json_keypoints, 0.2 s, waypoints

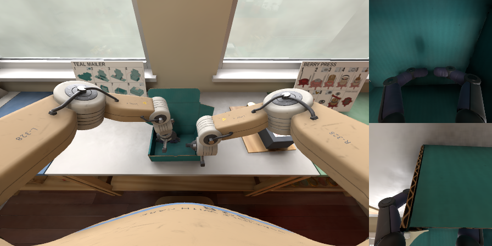R 406 -70 815, 48 1 -88, -1 100 1, 22, tips 0 -19 128, 0 20 129. L 431 86 797, 19 0 -98, 0 100 0, 10, tips 0 14 125, 0 -13 126. Base. Head 0 52. Camera 92 1 1403, 62 0 -78, 0 -100 0
{"right": {"points": [348.1, -71.3, 920.2, 406.4, -90.8, 814.9, 405.8, -48.4, 815.3], "thumb": [0.0, -19.2, 127.5], "index": [0.0, 19.7, 129.5]}, "left": {"points": [408.2, 86.2, 915.0, 430.5, 101.3, 797.1, 430.6, 71.0, 797.1], "thumb": [0.0, 14.2, 125.2], "index": [0.0, -12.7, 125.7]}, "base": [0.0, 0.0, 0.000], "head": [0.001, 0.901]}

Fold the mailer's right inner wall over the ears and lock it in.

{"right": {"points": [348.9, -74.1, 917.7, 406.9, -85.4, 812.5, 406.6, -61.1, 812.5], "thumb": [0.0, -13.8, 125.1], "index": [0.0, 0.7, 120.1]}, "left": {"points": [406.8, 86.8, 906.1, 428.7, 105.1, 788.1, 428.8, 68.7, 788.1], "thumb": [0.0, 16.7, 129.4], "index": [0.0, -16.2, 129.8]}, "head": [0.004, 0.899]}
